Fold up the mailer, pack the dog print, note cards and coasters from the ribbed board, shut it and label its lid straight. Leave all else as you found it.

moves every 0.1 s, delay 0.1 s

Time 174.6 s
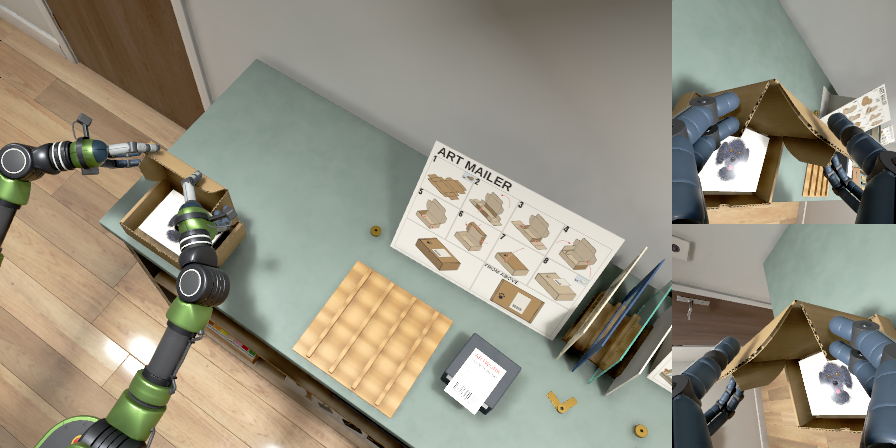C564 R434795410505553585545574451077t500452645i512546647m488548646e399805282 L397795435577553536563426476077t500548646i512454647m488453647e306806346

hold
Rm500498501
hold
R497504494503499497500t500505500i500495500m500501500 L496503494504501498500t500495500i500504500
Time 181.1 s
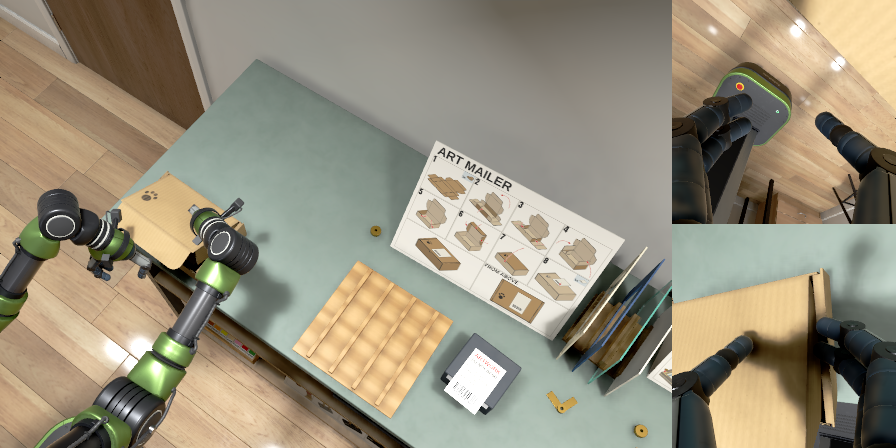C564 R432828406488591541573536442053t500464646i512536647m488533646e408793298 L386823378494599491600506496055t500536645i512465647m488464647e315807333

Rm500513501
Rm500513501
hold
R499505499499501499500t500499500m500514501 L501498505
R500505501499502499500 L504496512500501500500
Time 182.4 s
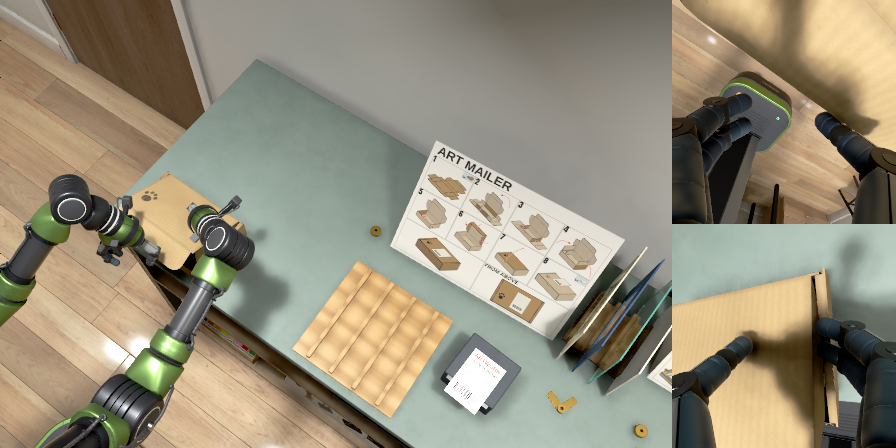C564 R431828407490592539572533439055t500463646i512536647m488535646e408792300 L390824386495600493599505490054t500536645i512465647m488464647e319804339

L510509511508508494500
L510508512509509493500t500502500
L511505513510510493500
L511501513512512492500t500504500
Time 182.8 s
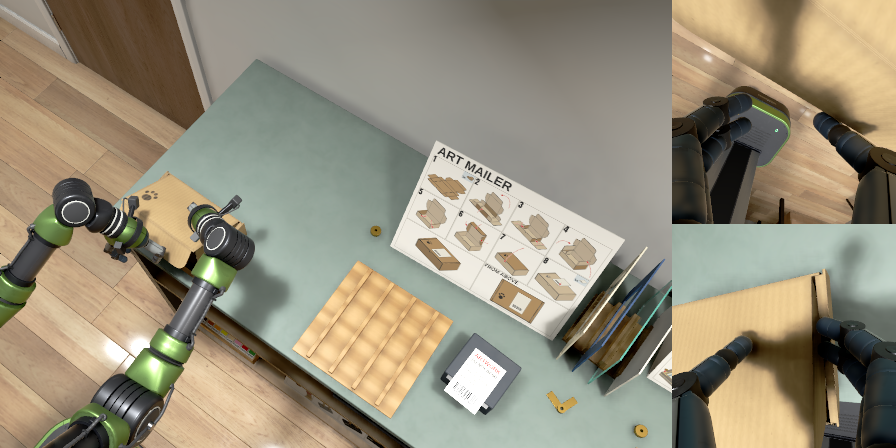C564 R431828407491591539572534439056t500463646i512536647m488537647e408792300 L393828390500600501598500482053t500534645i512465647m488464647e318805338

Rm500511501 L511497514513513492500
L510495514515513491500
Rm500510501 L509495512515510491500t500505501
R498508498499499499500t500502500i500499500m500504500 L507497509514506491500
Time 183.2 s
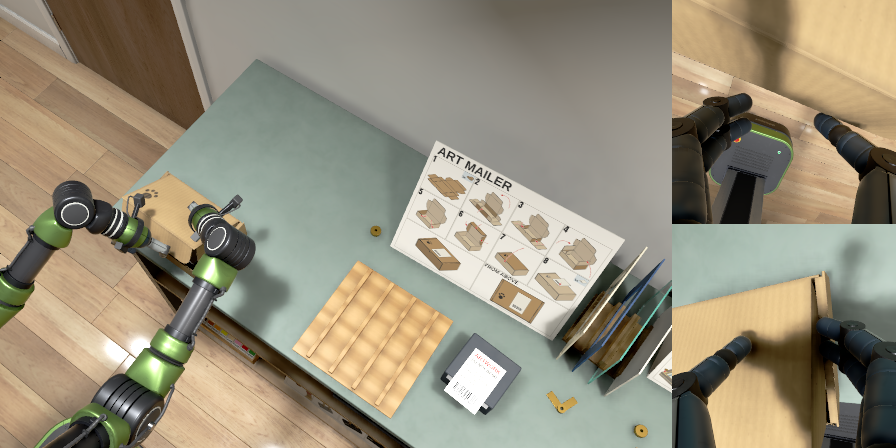C564 R432827408490591540572534439058t500462645i512536647m488539647e408792300 L396828394509599514595496468053t500535645i512465647m488464647e317806337

Rt500506499i500496499m500496499 L506498507513502490500
R497509497498498498500t500510499i500493499m500492499 L505499506513500490500t500504500
R497509498497497497500t500512499i500492499m500490499 L503501505512500490500
R497508498496497495500t500511499i500495499m500493499 L502503503511500491500
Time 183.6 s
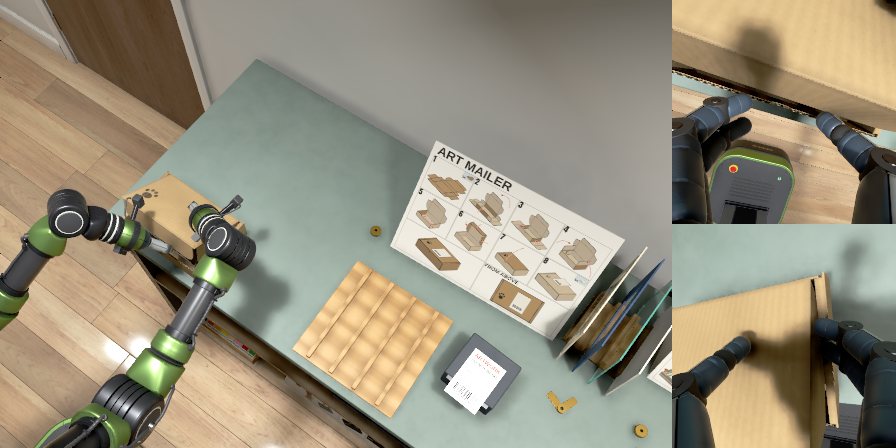C564 R432827408490591540572534440055t500462645i512533646m488537647e408792300 L398828397520594527592492462056t500537646i512465647m488464647e313808333

R496507498495496494500t500508499 L500505501510500492500
R495508498495496493500t500506500i500498500m500497500 L500506499509499493500t500501500
R495508499494496492500t500504500i500499500m500499500 L498506498508499493500
R495508498494496491500t500503500 L497507496507499494500
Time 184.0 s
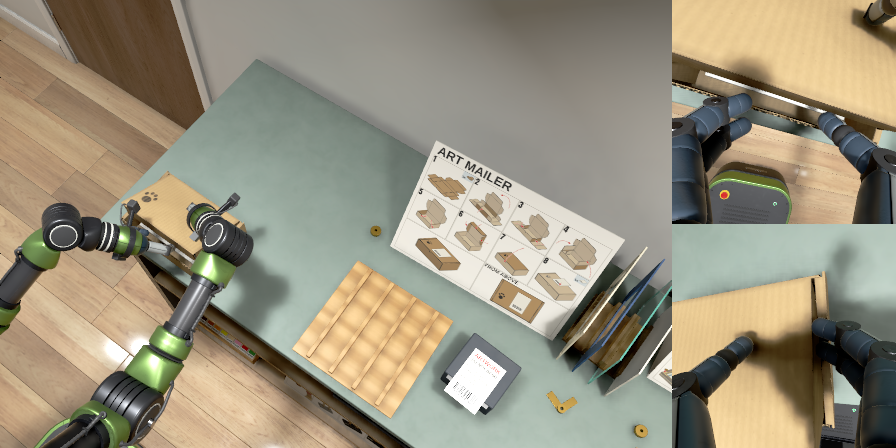C564 R431828408494593537576529441052t500464645i512532646m488535646e408791301 L399829398528588538591489460057t500538646i512465647m488464647e308811328

R495508498494496492500i500499500 L497505496t500501500
Rt500502500i500500501m500501500 L498503498t500500499
Rt500501500 L499500499502500499500t500499500
Rt500500501
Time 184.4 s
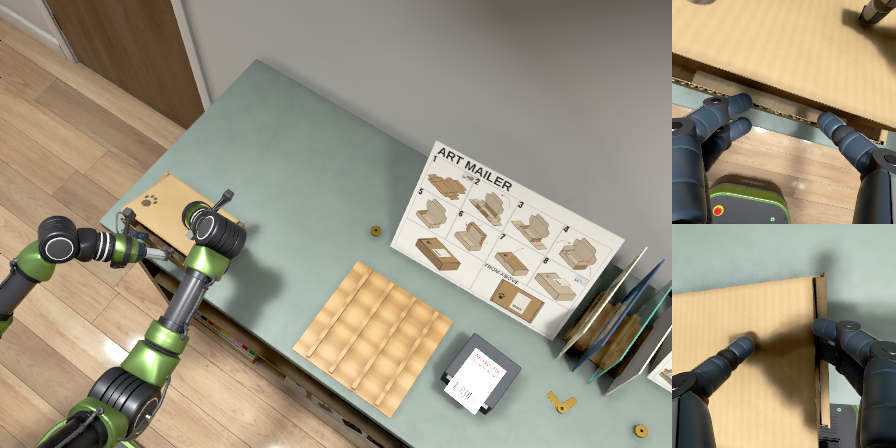C564 R431829408500595533579520443051t500465645i512532646m488535646e406790303 L398831397531585543591487460056t500538645i512465647m488464647e304812324

hold
L500499501500499499500
Ri500500499
hold
L498498498
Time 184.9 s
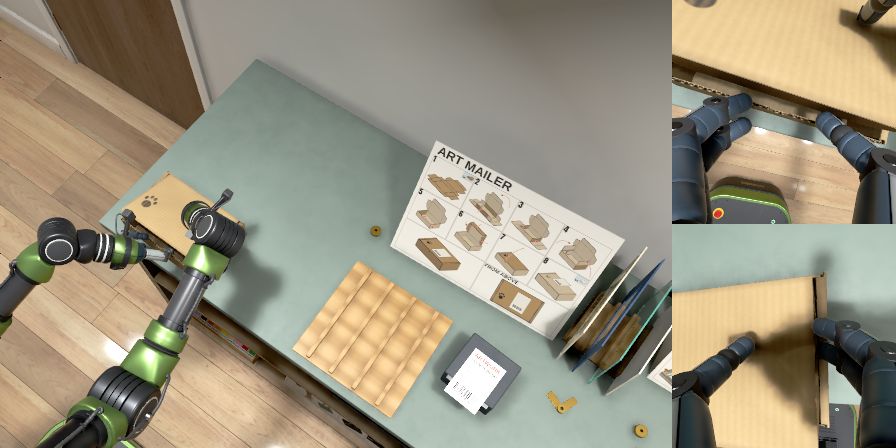C564 R431829408500595532580519443051t500465645i512532647m488535646e406790303 L398832397532584544590487460055t500537645i512465647m488464647e304812324

R498506498i500501500 L492495489
R498506498498499499500 L483490483501500499500
R497507497497498497500 L471483487503502497500
R496508496495498494500 L460477498506506495500
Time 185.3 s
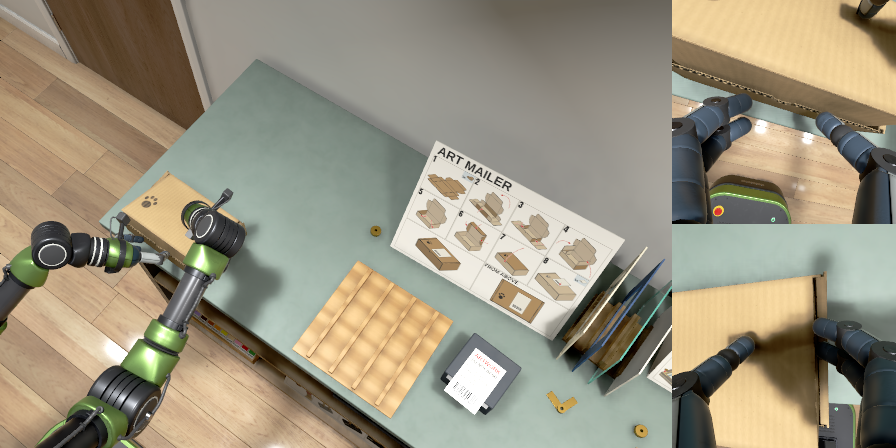C564 R431829407501595531580518443051t500465645i512533646m488535646e406790303 L394829393533583545590486459055t500537646i512465647m488464647e300813320

R495509497492497489500 L453472512508508493500
R494511498489496485500 L450469521510510492500
R493512499487496482500 L449468526511511492500
R495508498489497484500t500499500i500502500 L453470526510511492500
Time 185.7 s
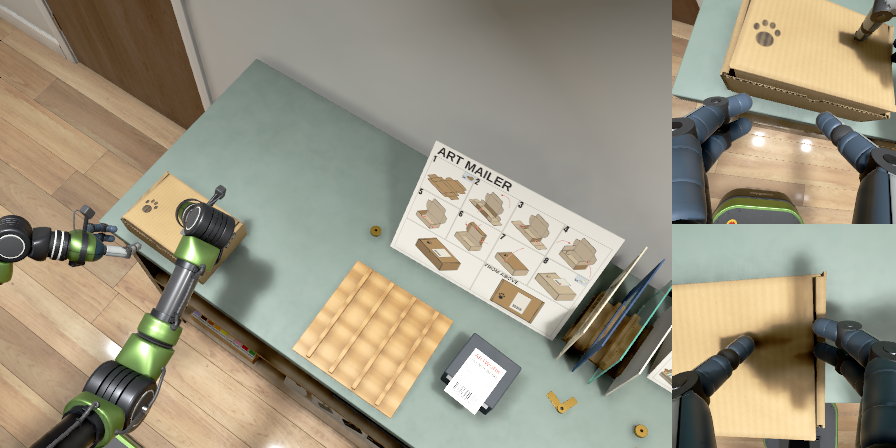C564 R430830407511596524583504445051t500465645i512533646m488533645e405789305 L381821397543576548585484450055t500537646i512465647m488464647e294814317

R499497495494499492500 L468479518507508495500
R503484493500499500500 L483489509504504497500
R507473492505500506500t500498500i500502500
R508468493506500508500 L499498499
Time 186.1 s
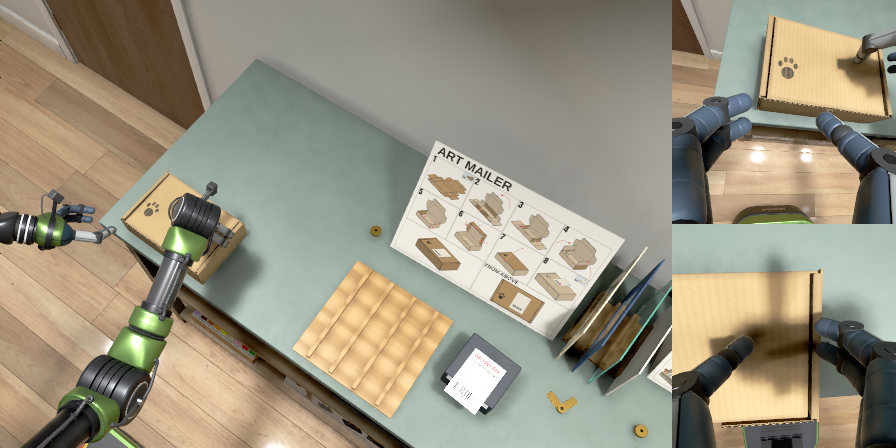C564 R430829406519596519584494446053t500465645i512534646m488535646e402788307 L371814403552570549579483442055t500537646i512465647m488464647e291815316

R505477494505500507500
hold
hold
R499498500500500500500
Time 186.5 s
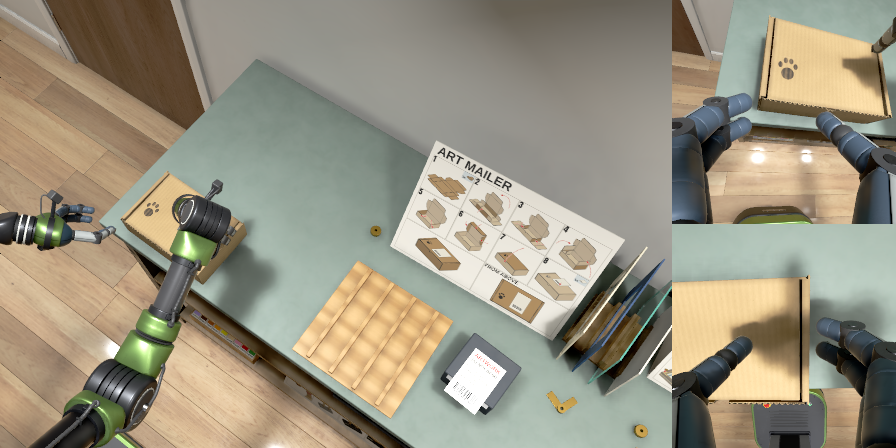C564 R432822405512596524584503446055t500464645i512535646m488535646e405789306 L371814403552570550579483442055t500537646i512465647m488464647e291815316

hold
R500499499t500501500i500499500m500499500
R516498496502499496500t500505500i500495500m500495500 L502499502498501500500
R537495493506497492500 L504497506496501500500
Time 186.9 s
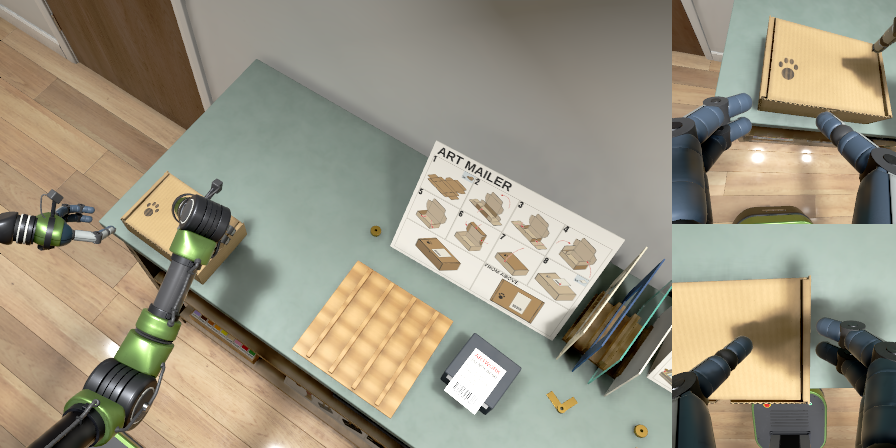C564 R432822405512596524584502446054t500464645i512535646m488535646e405788306 L371814403552570550579483442055t500537646i512465647m488464647e291815316

R556493490509495488500i500497500m500497500 L507496509494502500500
R566492487510494485500t500501500 L508496510493502499500
R568491484510494484500t500504500i500497500m500497500 L509495511492503499500
R568490481509494483500t500501500i500499500m500500501 L508495511492503499500
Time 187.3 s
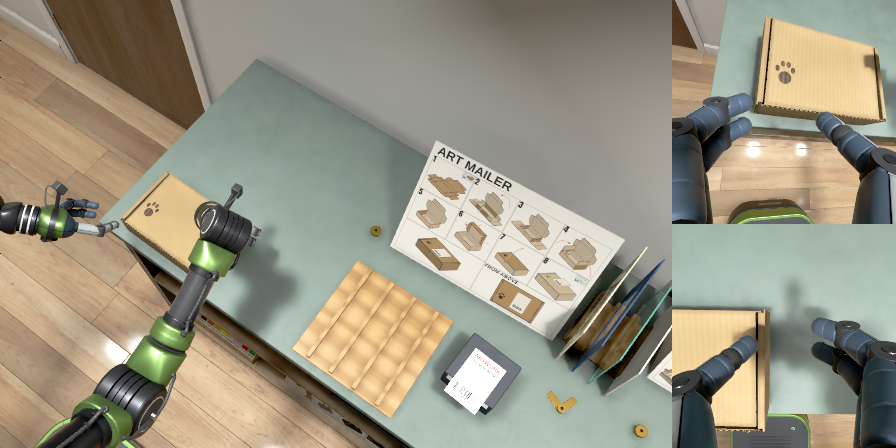C564 R449820403523591533587496451046t500468645i512531646m488531646e409789303 L373813406553573544578479442055t500537646i512465647m488464647e294814321

R567489479508494482500m500499500 L508494511492503499500
R566489477508494482500 L508494511492503499500
R565488474507494481500t500499500 L508495511492503499500
R565488471507494481500 L508495511492503499500
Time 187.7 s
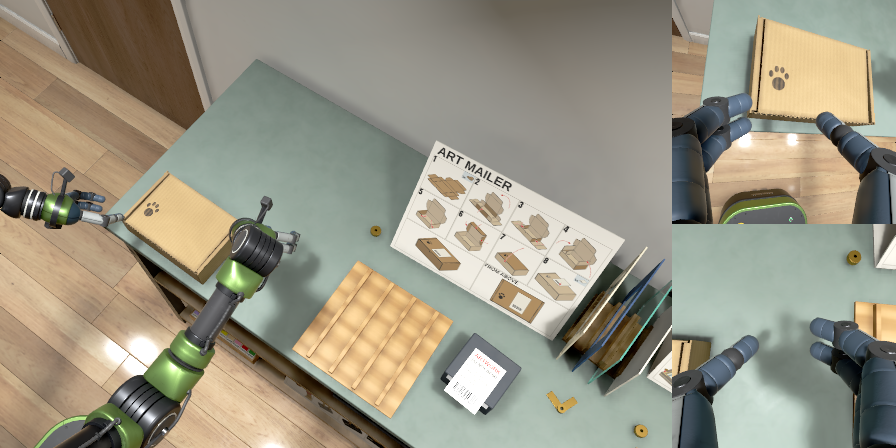C564 R472816397537582544588483456044t500469645i512530646m488530646e416790298 L376812410555576535576472441055t500537646i512465647m488464647e297812329

R563488468506493480500m500501500 L508495511492502499500
R562488465505493480500 L508495511492502499500
R560489463504493480500 L508495511492503500500
R559489460503493479500 L508495511492503499500
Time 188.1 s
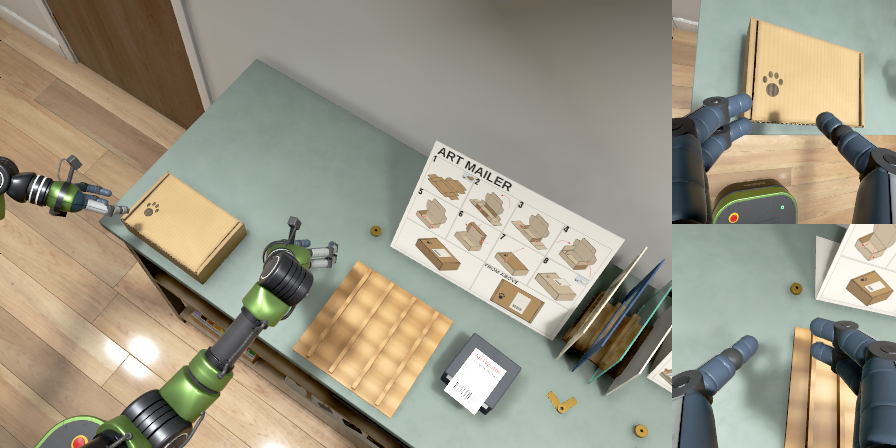C564 R495812385551567553585465462045t500469645i512530646m488531646e422791290 L379811414557578525574465442055t500537646i512465647m488464647e301809339

R557490457502493479500 L508495511492503499500
R555490455501493478500 L508495511492503499500
R552491452501493478500 L508495511492503499500
R550491449500492478500 L508495511492503499500
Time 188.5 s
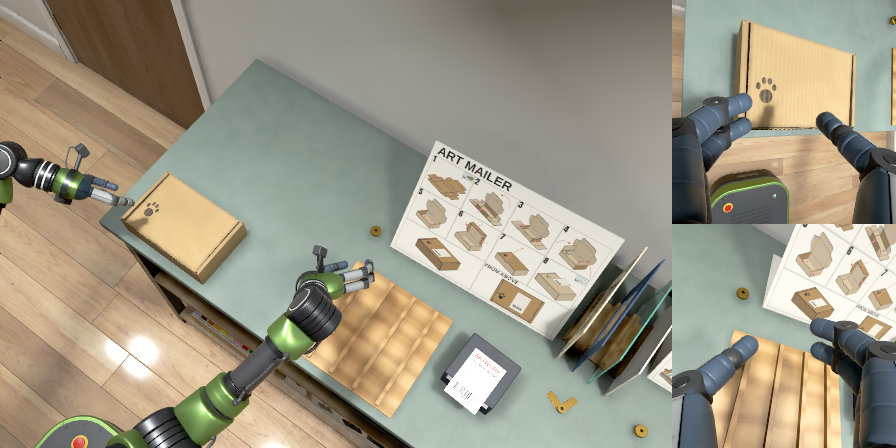C564 R514809372561552559578446468045t500469645i512530646m488531646e427793282 L382809417558580516571459443055t500537646i512465647m488464647e304806346

R547493446498492478500 L508495512492502499500
R545495443497492477500 L508495512492502499500
R542497441496492477500 L508495511492502499500
R539498439495492477500 L508495511492503499500
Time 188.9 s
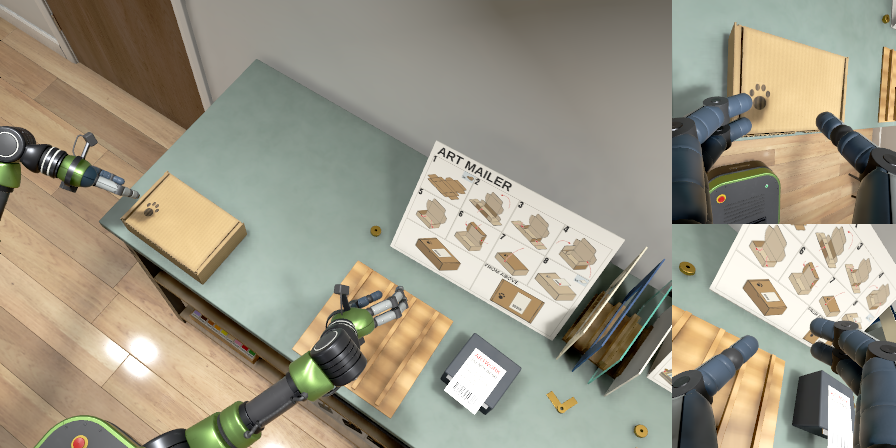C564 R528807356566539564566429475045t500469645i512530646m488531646e429794276 L385808421559580508570454445055t500537646i512465647m488464647e306803351

R535500438494491477500 L508495511492503499500
R531502437493491478500 L507495511492503499500
R527505435492491478500 L507495512492503500500
R523506434491492478500 L508495512492503499500
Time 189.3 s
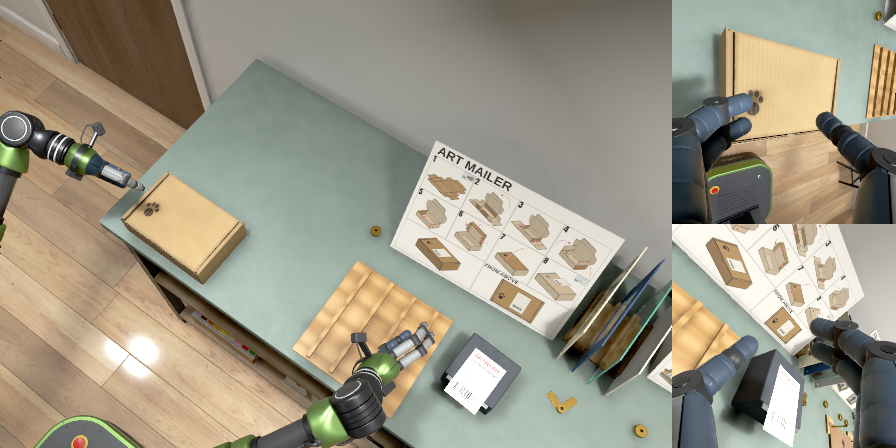C564 R540807337568526569548414486045t500469645i512530646m488531646e431796267 L388807424560580499567448447055t500537646i512465647m488464647e309798358

R519508433489492479500 L508495512493502499500
R516510433488491480500 L508495511493502499500
R513512432487491480500 L507495511492502499500
R510513432487491481500 L507495511492503499500
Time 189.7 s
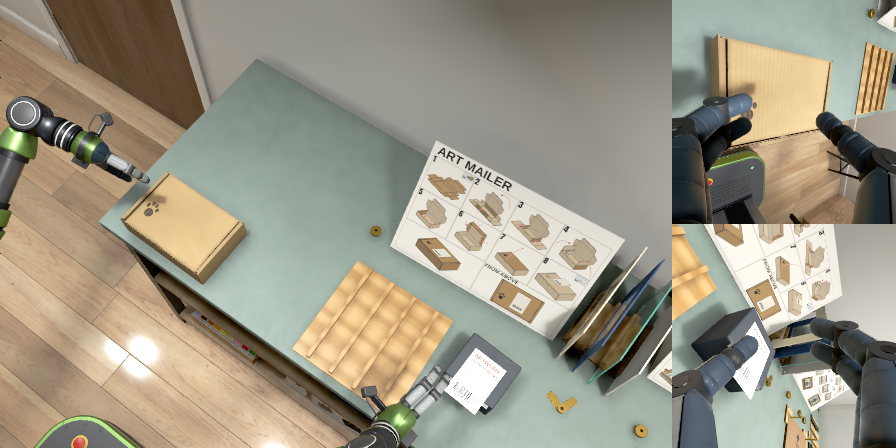C564 R547810315566519573527404501045t500469645i512530646m488531646e431797258 L390805428561579490565443450055t500537646i512465647m488464647e311793365

R506511446489493485500 L505496509494502499500
R502506467
R500502486
hold
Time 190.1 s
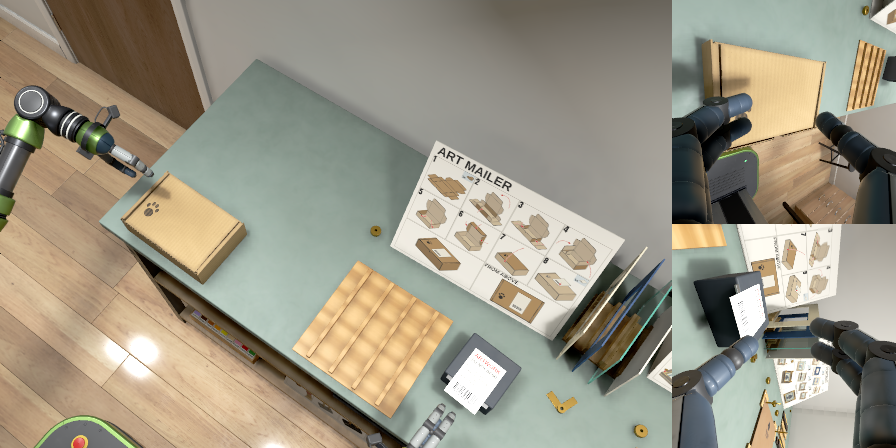C564 R549813299563517576512401513045t500469645i512530646m488531646e431799251 L392804431561577484564440452055t500537646i512465647m488464647e313788370

L499499500
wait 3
R498498500
R498498501 L498499500
hold
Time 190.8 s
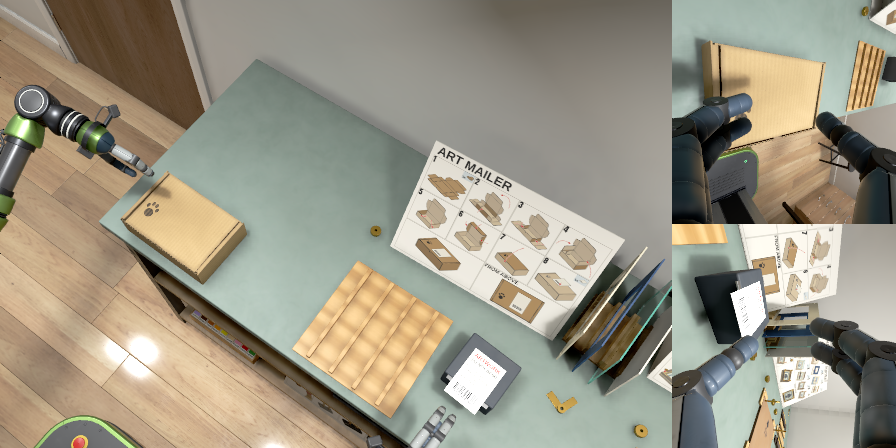C564 R549813299563517576511401513045t500469645i512530646m488531646e431799251 L393804431561577484564440452055t500537646i512465647m488464647e313787370

hold
hold
R505515505t500501500i500499500m500499500
R512531511t500505500i500495500m500495500
